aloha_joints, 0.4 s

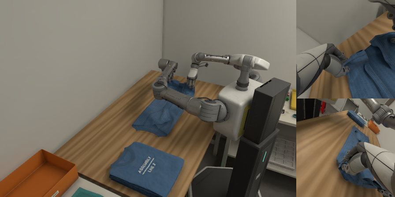R joints 66 64 -52 107 119 -79 -57, 565 -204 70, 0 -2 -100, -36 93 -2, 0, tips 18 46 132, 25 61 135, 7 61 134, -11 57 131. L joints 83 20 -63 69 82 -59 -1, 743 -126 70, 0 -1 -100, -43 90 -1, 3, tips 18 -45 132, 25 -64 136, 7 -64 135, -11 -59 132. Torso joints 556. Base. Camera -542 1205 1073, 64 -55 -54, -65 -76 -1
[1.446, 0.347, -1.107, 1.210, 1.428, -1.024, -0.018, 0.03, 0.018, -0.045, 0.132, 0.025, -0.064, 0.136, 0.007, -0.064, 0.135, -0.011, -0.059, 0.132, 1.145, 1.119, -0.910, 1.870, 2.075, -1.375, -0.987, 0.00, 0.018, 0.046, 0.132, 0.025, 0.061, 0.135, 0.007, 0.061, 0.134, -0.011, 0.057, 0.131, 0.556, 0.000, 0.000, 0.000]

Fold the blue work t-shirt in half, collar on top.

[1.430, 0.434, -1.087, 1.336, 1.425, -1.030, 0.025, 0.00, 0.019, -0.059, 0.126, 0.023, -0.051, 0.131, 0.007, -0.057, 0.132, -0.011, -0.059, 0.132, 1.206, 1.111, -0.933, 1.935, 2.059, -1.362, -0.889, 0.00, 0.019, 0.061, 0.126, 0.023, 0.051, 0.131, 0.007, 0.057, 0.132, -0.011, 0.057, 0.131, 0.556, 0.000, 0.000, 0.000]
